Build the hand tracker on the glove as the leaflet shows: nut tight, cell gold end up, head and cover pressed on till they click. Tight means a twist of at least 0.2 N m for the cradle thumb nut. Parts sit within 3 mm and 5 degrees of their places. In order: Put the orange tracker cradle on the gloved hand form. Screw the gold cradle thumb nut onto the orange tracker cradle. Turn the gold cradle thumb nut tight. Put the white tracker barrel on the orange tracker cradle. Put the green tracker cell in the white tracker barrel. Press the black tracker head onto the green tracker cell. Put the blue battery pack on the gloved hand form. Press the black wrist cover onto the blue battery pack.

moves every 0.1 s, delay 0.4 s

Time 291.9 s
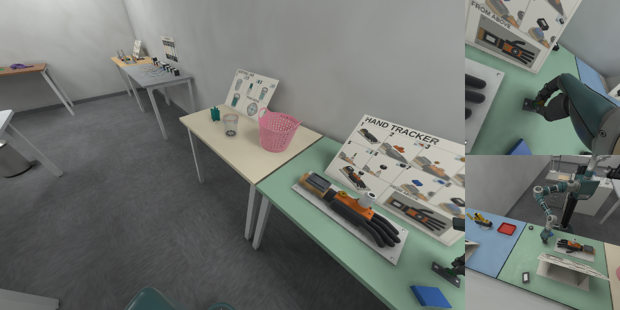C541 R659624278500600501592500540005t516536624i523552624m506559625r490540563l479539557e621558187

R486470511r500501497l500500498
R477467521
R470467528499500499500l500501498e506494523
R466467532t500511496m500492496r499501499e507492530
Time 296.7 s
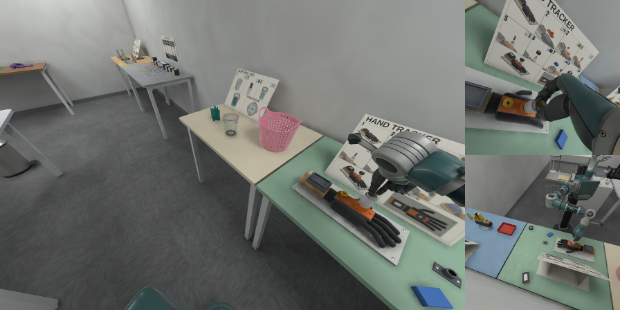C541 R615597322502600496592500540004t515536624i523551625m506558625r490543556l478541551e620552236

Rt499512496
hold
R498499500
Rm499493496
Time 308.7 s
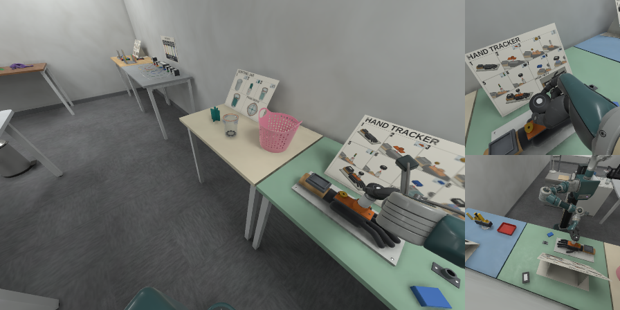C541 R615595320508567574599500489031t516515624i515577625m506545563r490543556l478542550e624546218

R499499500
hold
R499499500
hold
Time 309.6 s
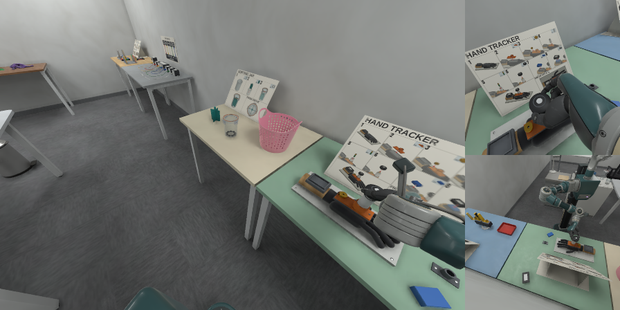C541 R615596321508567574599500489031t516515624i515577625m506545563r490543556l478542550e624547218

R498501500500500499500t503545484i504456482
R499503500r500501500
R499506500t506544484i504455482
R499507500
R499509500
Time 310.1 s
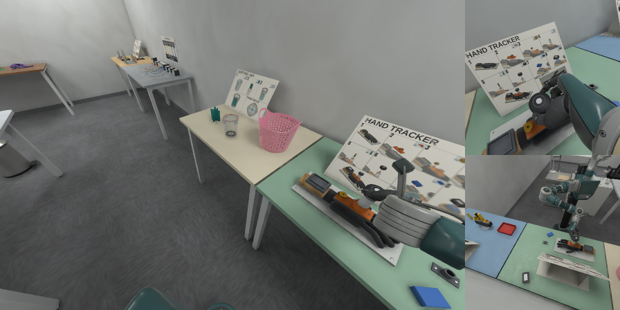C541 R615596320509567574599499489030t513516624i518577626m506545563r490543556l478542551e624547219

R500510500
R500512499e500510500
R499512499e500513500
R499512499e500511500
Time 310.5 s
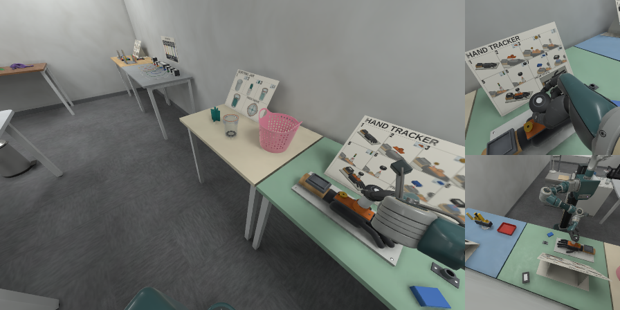C541 R615597321509566574599499489029t516517624i517578626m506545563r490543556l478542551e624547219

hold
hold
hold
R499505500499501500500t499529492i502467491
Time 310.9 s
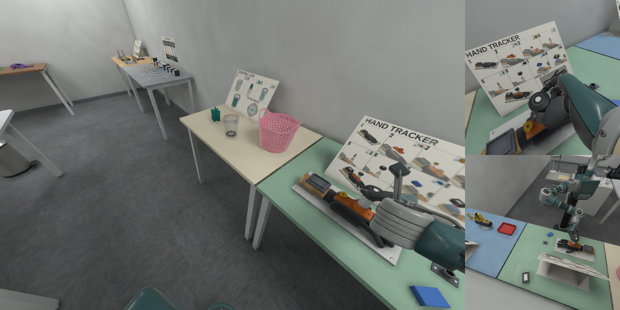C541 R615598321509566575599498489029t520518624i517579625m506545563r490543556l478542551e625550219

R499502499500501500500t499507499i500492499
R499501500500500500500t500499500i500501500
R498500500t500499500i500502500
R498499500t500499500i500502500
R498495499t500499500i500502500
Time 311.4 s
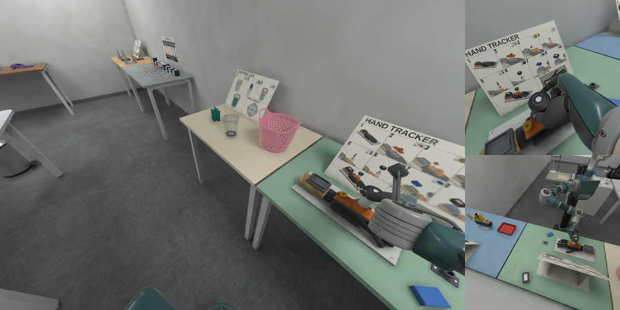C541 R615599321510566575599498488029t520517624i517578626m506545563r490543556l478542551e624551219

R500484495t499492500i500507500m500499503r500499502l500499501
R503475489t497487500i499512500m500500506r500497504l500500503
R510481474t496485500i498515500m500500506r500499503l500499504
R517496459i498509500m500500506r500497504
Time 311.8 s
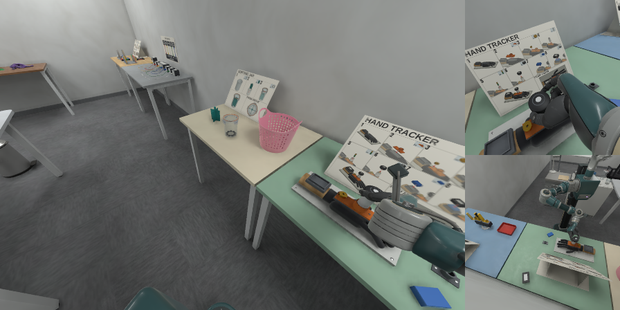C541 R615599320510566575599498489034t520514624i517581625m506545563r490543556l478542551e624551218

R519513450500499500500t498496500i499502500m500499505r500498504l501497504e496507437
R516523449t499499500i500498500m500499504l501498503
R512529450500499501500m500500503r500500502l501499503
R511531451r500500502
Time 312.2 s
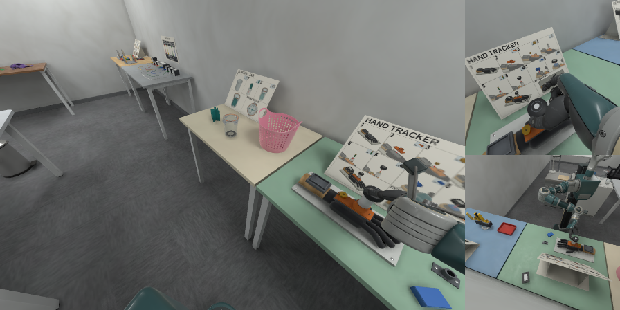C541 R617592316510566575599498489051t518503624i516593626m506544568r490541560l478541554e624549211

R511530450
R510530450499499500500r500501502l500500501
R510530449
R509529449500499501500
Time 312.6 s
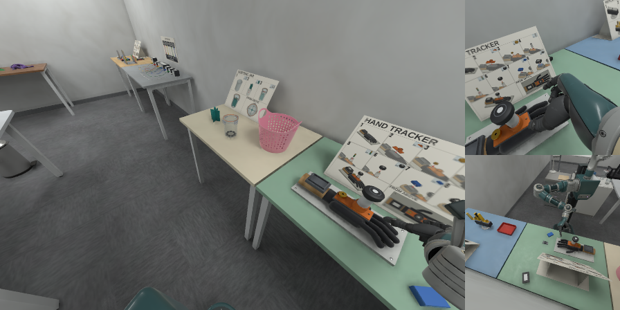C541 R624602293509566575599499490056t515498624i515595626m506544574r490539564l479539558e620554182

R508527451e470498457
R507524457
R505521469
R504517482
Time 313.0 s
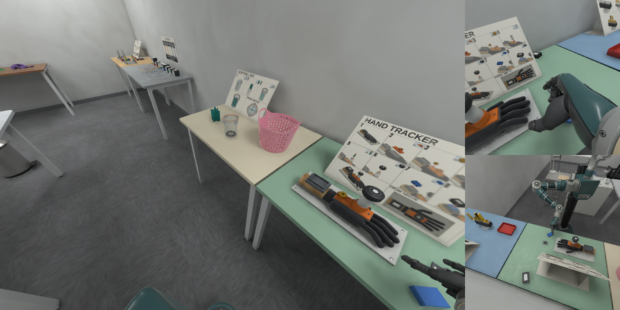C541 R629614273508566574600498491056t515498624i515595626m506544574r490540566l479539559e610554162

R502511493
R501505500
hold
hold
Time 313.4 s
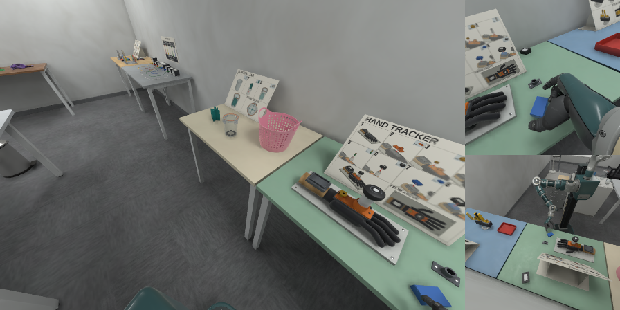C541 R632622258507566575600499491056t515498624i515595626m506544574r490540566l479539559e603552153

hold
R501503503499499500500
R503506505t500504500i500498500
R505509508499499501500t500503500i500499500
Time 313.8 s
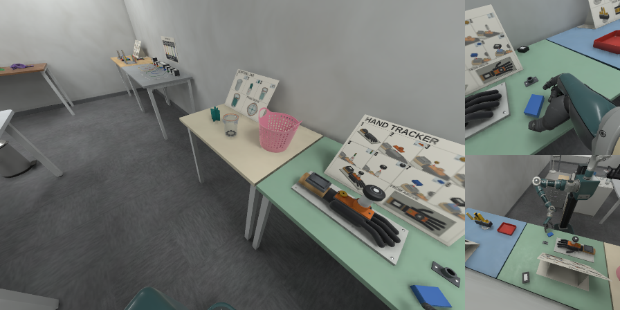C541 R633624257507566575600499491056t515498624i515595626m506544574r490540566l479539559e603552153

R505510509t500509501i500493501m500500498r500500499l500500499
R503511511t500501500i499500500m500499500r499500500l501500500
R502511511t500506500i500495500m500500499r500500499l500500499
R501508509t499500500i500502499m500500501r500500501l500500501
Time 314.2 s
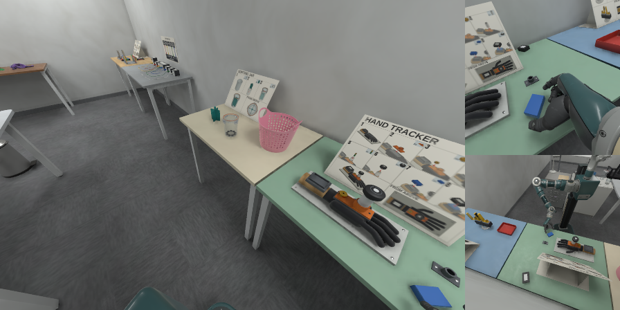C541 R634626258506567574600499492054t516500624i515594626m506544574r490540566l479539559e604553155

R500506506t499504500i500498500
R498504504t500504500i500497500
R499502503t500503500i500496500
R499500502t500503500
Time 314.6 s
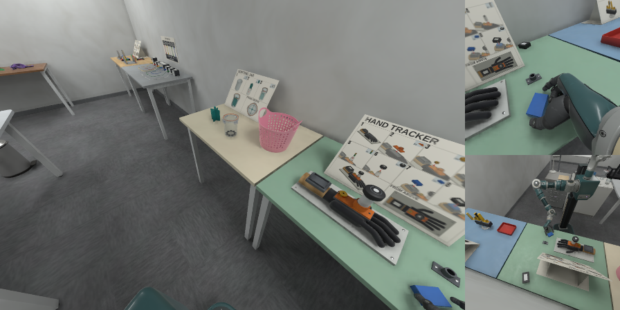C541 R635631263505567574600500493046t516505625i515590626m506543574r490540565l479539559e609554161

Rt500503500i500497500
Ri500496500
Rt500503500
Rt500503500i500496500
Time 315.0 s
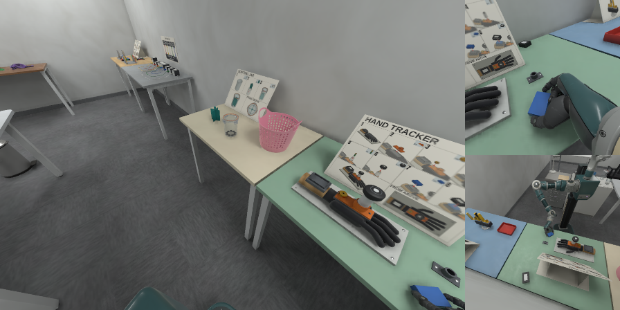C541 R635632264505567574600500493041t515509625i515587626m506544574r490540566l478539560e611555164

R499500500t500500499i500499500
Rt501507500i501493500m500500499r500500498l501500499
Rt501514499i501486499m500500497r500500497l501500497
Rt501517498i501483498
Rm500500497r500500497l501500497
Rt500518498i501482498m500500497r500500497l501500497
Rt501518498m500500497r500500497
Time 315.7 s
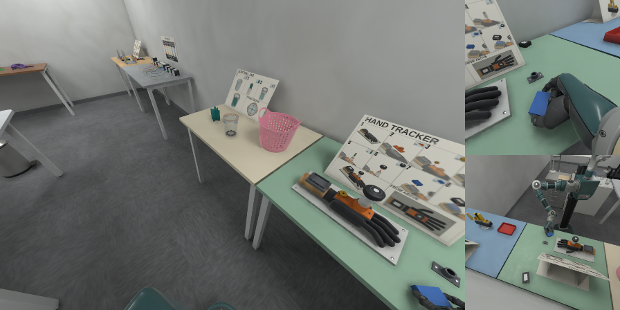C541 R635632265505567574600500493037t515512624i515583626m506544574r490540566l479539559e611555164

Rm500500497r500500497l500500498
Rm500500497r500500497l500500498
R499497500
R499483500m500500497r500501498l500501498
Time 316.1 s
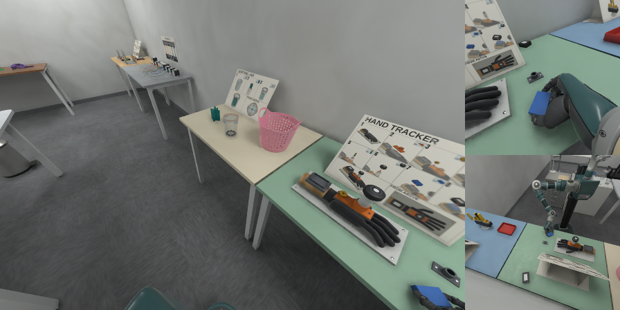C541 R635632265505567574600500493035t515512624i515582626m506544570r490540562l480539555e611555164

R499468500
R498461500
R498465500m500501498r499501498l500501499
R499478500
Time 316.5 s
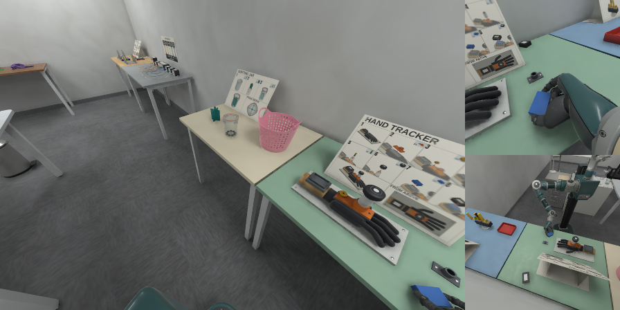C541 R635632264505567574600500493035t515512624i515582626m506544566r491540559l479539553e611555164

hold
R499499500r500502499l500501499
hold
hold
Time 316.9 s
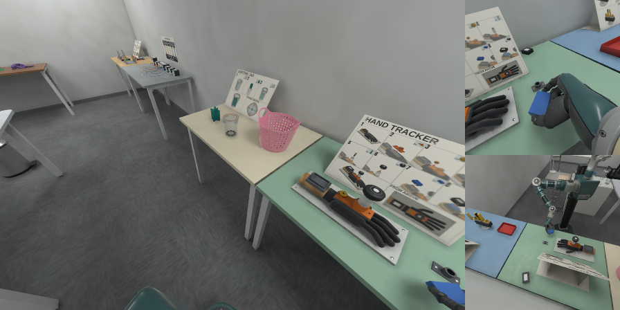C541 R635618265505567574600500493036t515513624i515582626m506544564r490541557l479540552e606553157

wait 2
R501498501
R508495505499502500500
R518489511498505500500
R527483518497508499500
R532477525495510499500
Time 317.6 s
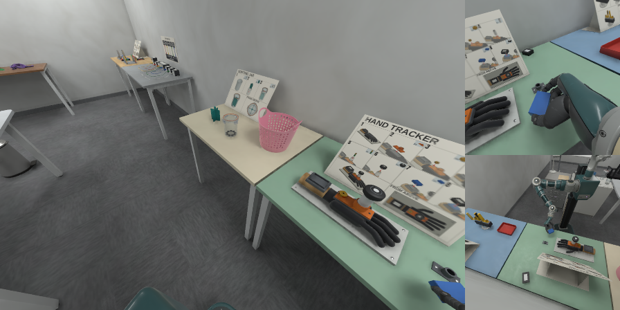C541 R635617264505567574600500493036t515513624i515582626m506545563r490543556l478542551e605553156

R532474531494512500500
R526473535494513501500
R517475535494513500500
R508478533494512500500
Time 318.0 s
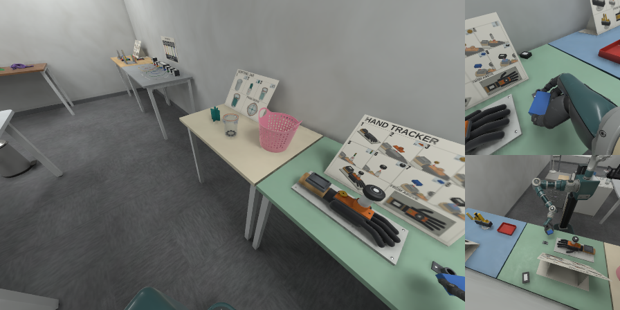C541 R642614268510569572599500487036t515513624i515582626m506545563r490543556l478542551e608553160

R500483527495510500500
R496489520497507501500
R496494512498504500500
R497497505499502500500
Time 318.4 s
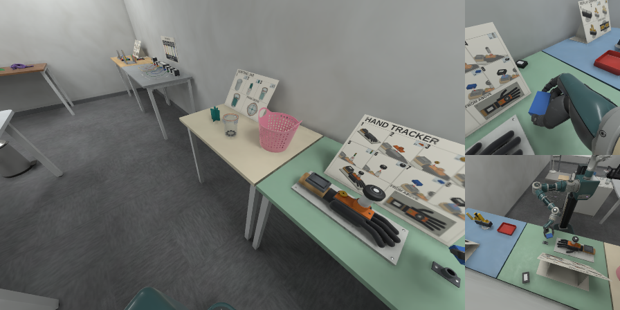C541 R654604281521574564596499470036t515513624i515582626m506545563r490543556l478542551e618554177

hold
hold
hold
hold
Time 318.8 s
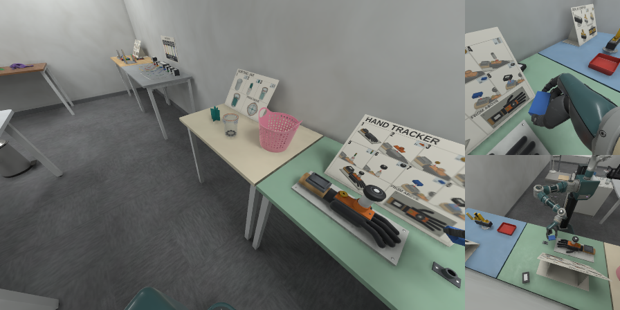C541 R654600290526578557592498460036t515513624i515582626m506545563r490543556l478542551e622554191

hold
Rt500518498
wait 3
R498499500
hold
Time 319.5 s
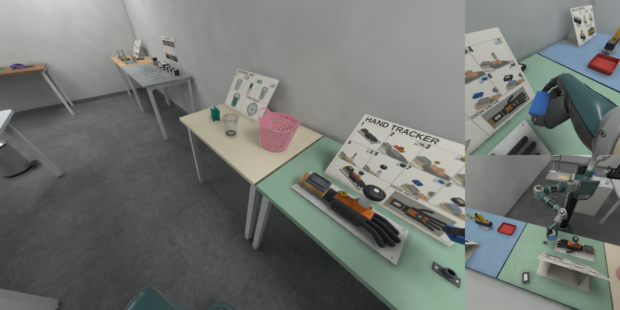C541 R654600290526578557592498460036t515513624i515582626m506545563r490543556l478542551e622554191

hold
hold
hold
hold
hold
R499499500
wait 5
R497489510501501500500t502518498
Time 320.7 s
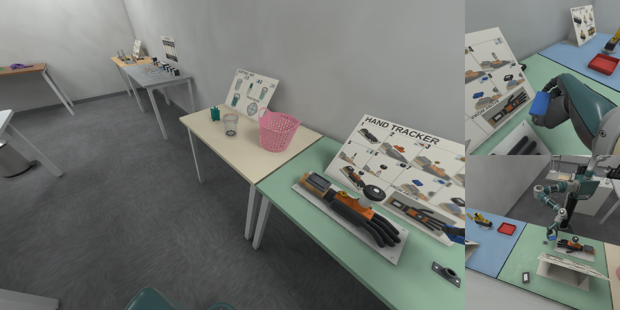C541 R654600290526578557592498460036t514513624i515582626m506545563r490543556l478542551e622554191

R495480523501502500500
R491473538501503500500
R489474547501505499500
R486474552502505499500
R485475553502505499500
R484476553502506499500
R482479553502506499500
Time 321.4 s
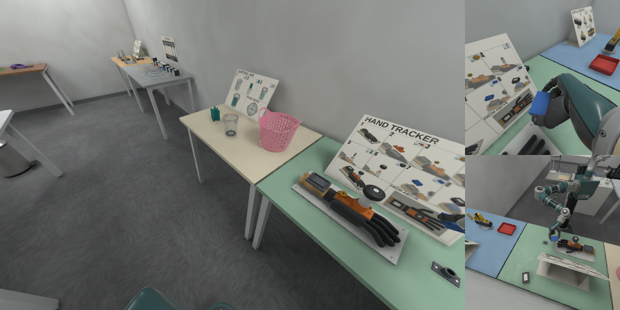C541 R652592301528577557590499457036t514513624i515582626m506545563r490543556l478542551e624552206

R480481553502505499500
R480482552502505498500
R478482552502506498500
R476484552502506498500
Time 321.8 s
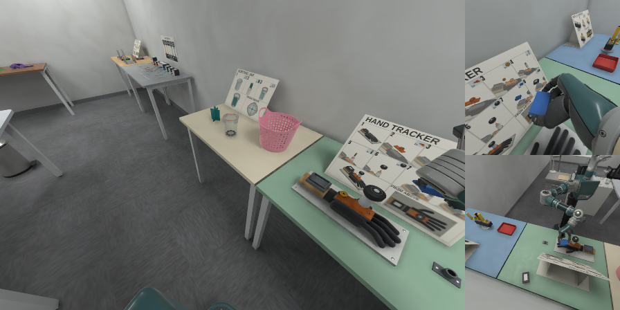C541 R647584319532576556587499451036t514513624i515582626m506545563r490543556l478542551e623550224

R473486552502505499500
R472489551502505499500
R468493549502505499500
R464497546502505498500
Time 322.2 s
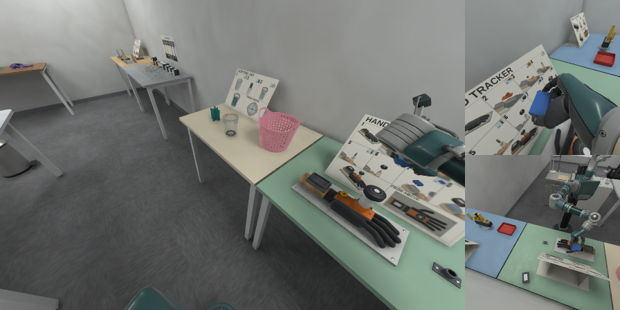C541 R640577340538574555583499444036t514513624i515582626m506545563r490543556l478542551e615549248

R458504540502505498500
R453511532502505498500
R451520517502506498500
R452527501502506498500
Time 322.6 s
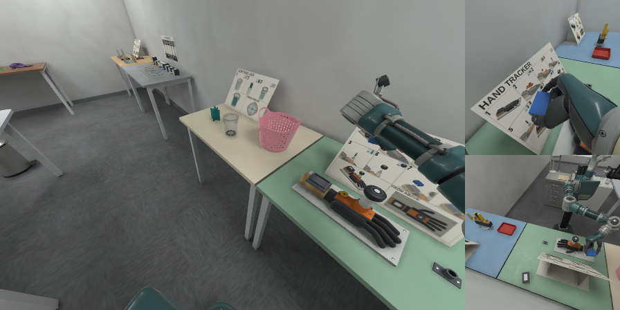C541 R628573363543573553578500438036t514513624i515582626m506545563r490543556l478542551e593547275

R458534485502505499500
R464536476502504499500e487585495
R474530475502504499500e470605492
R484527473501506500500e456604490
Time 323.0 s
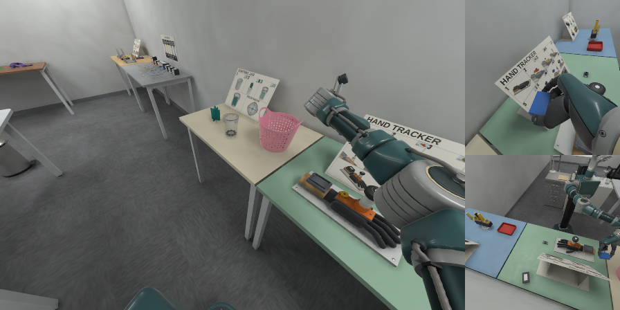C541 R610579374549571551573499432036t514513624i515582626m506545563r490543556l478542551e577552285

R492525468501508499500e456584487
R495524468500507499500e463561486
R492523471501505498500e470546484
R489526471501505498500e473541481
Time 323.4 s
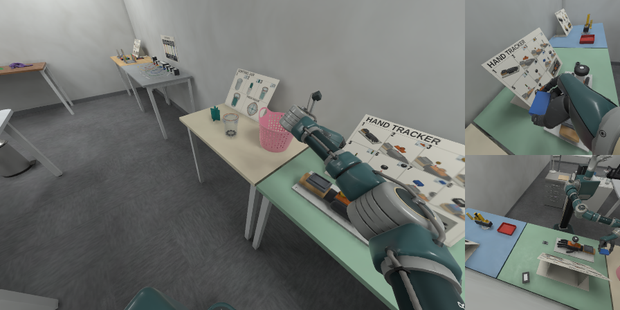C541 R597588370550569552572500431036t514513624i515582626m506545563r490543556l478542551e574569285

R489529471501505498500e477537480
R492524478e486527483
R496516487
R499510494
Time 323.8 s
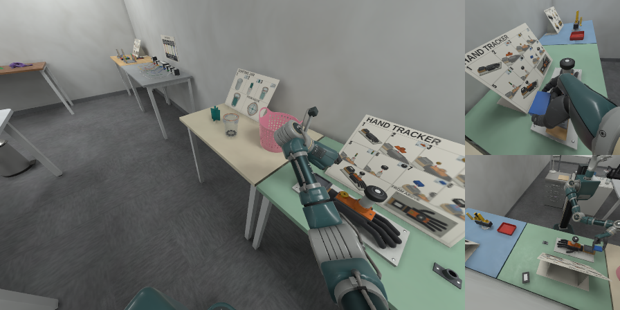C541 R594599357555568548566500425036t514513624i515582626m506545563r490543556l478542551e557601277

R500504498
R500502499500501500500
hold
Rt503518498
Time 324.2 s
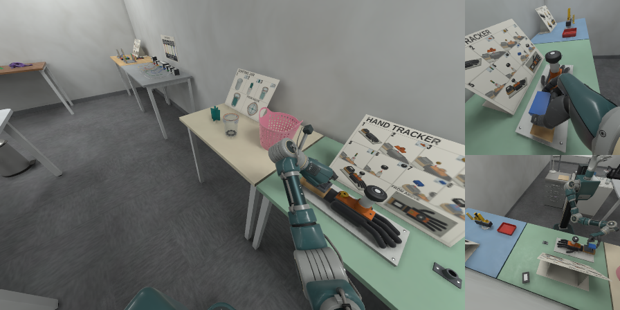C541 R591608350557567547564500423036t514513624i515582626m506545563r490543556l478542551e554608272

hold
hold
R499500500
R499502500e504498500
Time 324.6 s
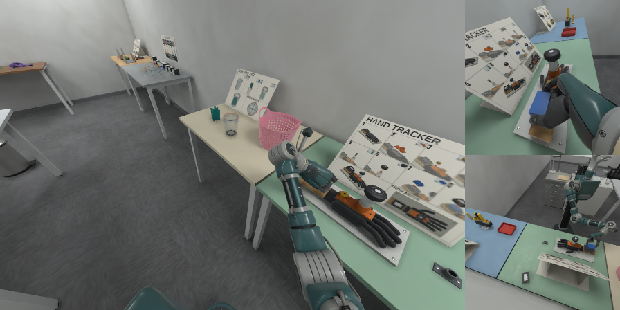C541 R591609349558567547563500422036t514513624i515582626m506545563r490543556l478542551e554608272

R500504499
R501505499
R500506499
R499505499t500518498e504500499
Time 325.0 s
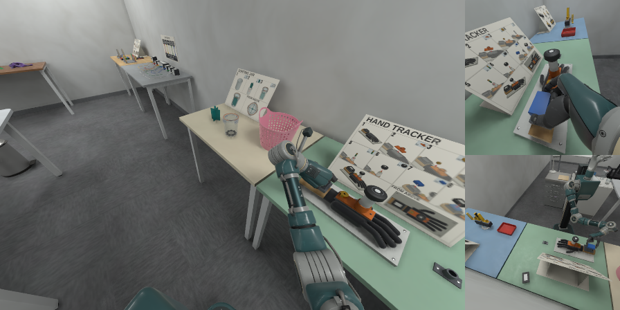C541 R591609349558567547563500422036t516513625i515582626m506545563r490543556l478542551e554608272

R499505499e506499499
R500504499e506499500
R500504500e504499500
R499504500e503499500
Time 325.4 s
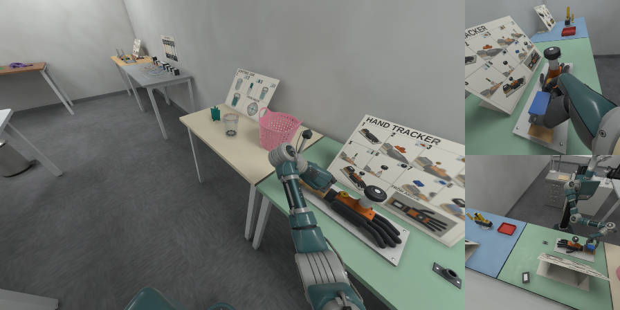C541 R592612349558567546563500422036t516513625i515582626m506545563r490543556l478542551e555609271

R499504499e502499500
R499505499e502500499
R499504499e502500500
R499503499e502500500
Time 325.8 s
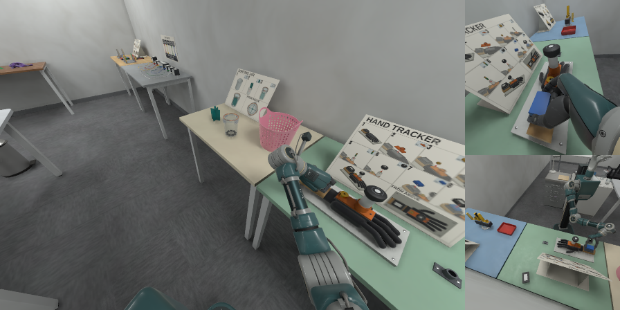C541 R592614349558567546563500422036t515513625i515582626m506545563r490543556l478542551e557609270

R499503499e502500500
R499504500e502499500
R499499500e500499501
Re498500501
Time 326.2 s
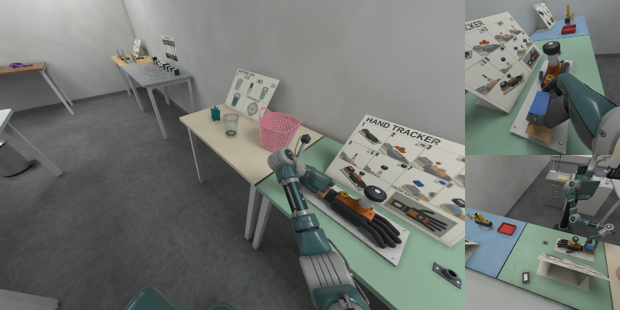C541 R592616349558567547563500422036t515513625i515582626m506545563r490543556l478542551e558609270

hold
R499500499
hold
hold
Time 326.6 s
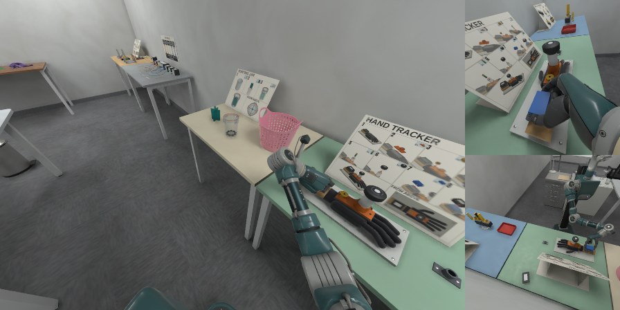C541 R592616350558567547563500422036t515513625i515582626m506545563r490543556l478542551e558609270

Rt500516498i501484498
R500501499t500507499i501493499
Rt500499500i500501500
R499500499t500499500
R499498500t500499500i500502500
R499496499t500498500i500502500
R501486496499497500500t500496500i500504500e498502498
R503476491499493500500t500490500i500509500m500499505r500498504l500499503e500506494
R508466487499488501500t500486500i500514500m500498507r500499504
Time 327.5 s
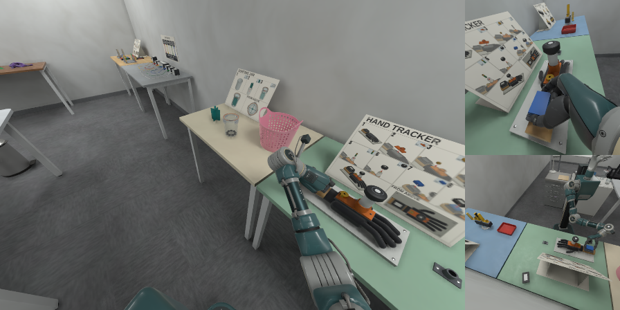C541 R592616349558567547563500422038t516511625i515584625m506545563r490543556l478542551e558609270

R515461485498484502500t500485499i500514499m500498508r500498507l501498506
R519458485497482502500i500508499m500500506l500499503e533497489
R520458487497481502500m500501504r500500504e534493491
R519458488497481501500r500500502l500500502e532490493
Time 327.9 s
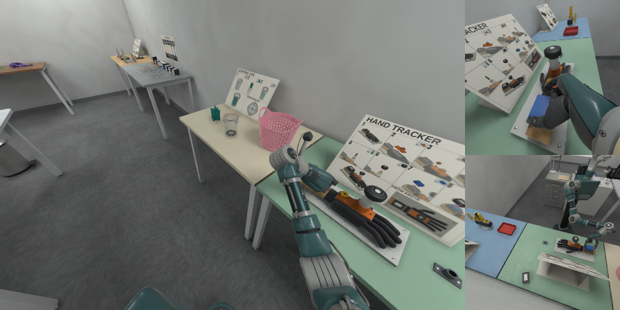C541 R593610347554568549568499426048t515504625i515591626m506544565r490542558l478541552e559611268

R519458488497481501500m500500502r500500502e529488495
R519458488497482501500m500500501e528486496
R520458489497482501500r500500502l501500502
R520459489496481501500
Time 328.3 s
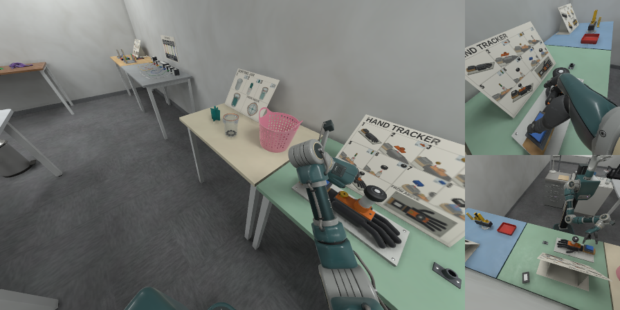C541 R600593343538572558584500446066t515492624i515602625m506544573r490541564l478540556e572609264

R520459489496481501500
R520458489497481500500
R520458489497482500500
R520460489497482500500e525472498
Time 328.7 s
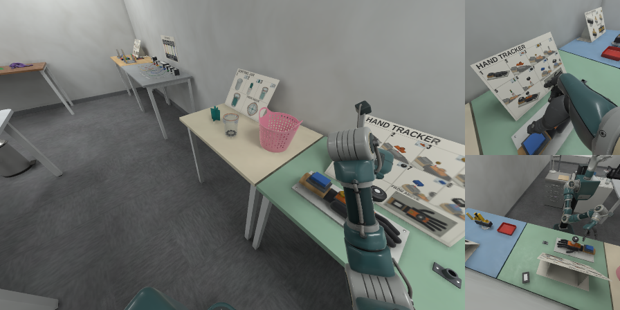C541 R607577338521575563595499469066t515491624i515602625m506544574r490541566l479539559e583603263

R520464489497484500500r500499500
R518471490497487500500
R515477491498491500500
R508486494499495500500
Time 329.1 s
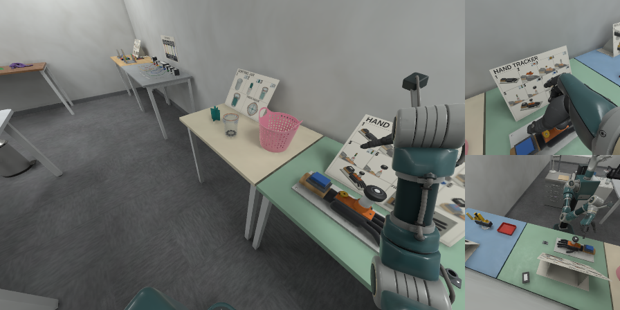C541 R615560334504578562600499495066t515491624i515602625m506544574r490541566l479539559e592592263

hold
hold
hold
hold
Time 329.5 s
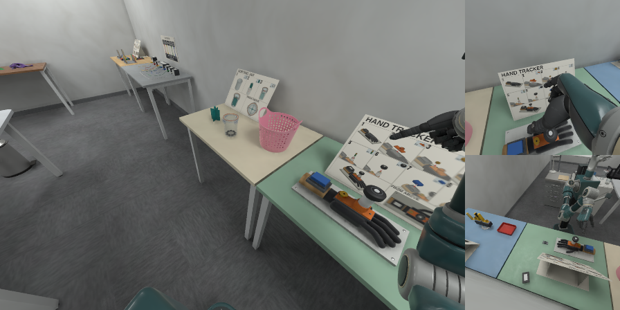C541 R622550331494580559599500511066t515491624i515602625m506544574r490540566l479539559e597586263

hold
B501499500
B504495500
B509487500
